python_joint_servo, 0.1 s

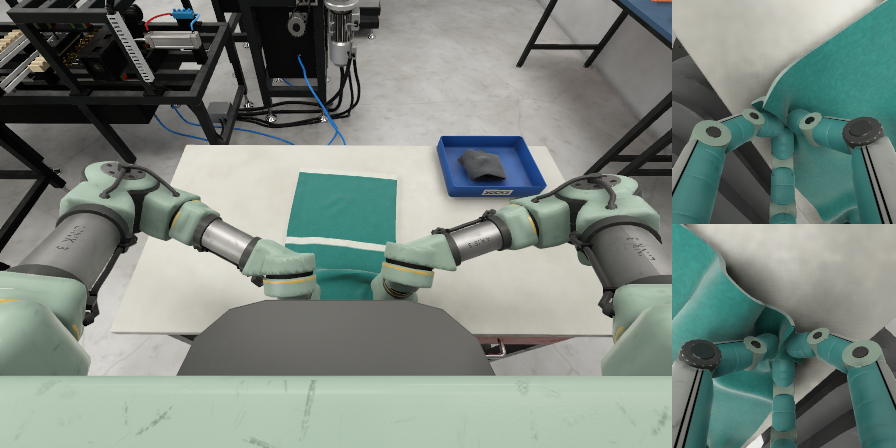R joints 65 31 -112 129 -158 95 73, 287 -115 853, 1 0 -100, -100 -8 -1, 5, tips 0 -12 143, 10 5 142, -7 4 141. L joints 67 22 -115 128 -157 95 92, 270 73 855, 1 1 -100, 100 10 1, 1, tips 0 11 144, 6 -5 143, -4 -4 142. Torso joints 484. Base. Head 0 57. Camera 94 0 1506, 54 0 -84, 0 -100 0
right.servo_j([1.141, 0.538, -1.950, 2.245, -2.752, 1.650, 1.271])
right.gripper.move(0.005)
right.move_thumb(0.000, -0.012, 0.143)
right.move_index(0.010, 0.005, 0.142)
right.move_middle(-0.007, 0.004, 0.141)
left.servo_j([1.173, 0.377, -2.009, 2.232, -2.743, 1.666, 1.600])
left.gripper.move(0.001)
left.move_thumb(0.000, 0.011, 0.144)
left.move_index(0.006, -0.005, 0.143)
left.move_middle(-0.004, -0.004, 0.142)
torso.move(0.484)
base.move(0.000, 0.000, 0.000)
head.move(0.000, 1.000)

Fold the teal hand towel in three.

right.servo_j([1.135, 0.535, -1.949, 2.235, -2.750, 1.643, 1.268])
right.gripper.move(0.009)
right.move_thumb(0.000, 0.005, 0.133)
right.move_index(-0.013, -0.007, 0.125)
right.move_middle(0.014, -0.008, 0.126)
left.servo_j([1.168, 0.374, -2.009, 2.223, -2.743, 1.660, 1.597])
left.gripper.move(0.016)
left.move_thumb(0.000, -0.010, 0.131)
left.move_index(-0.017, 0.010, 0.123)
left.move_middle(0.017, 0.010, 0.124)
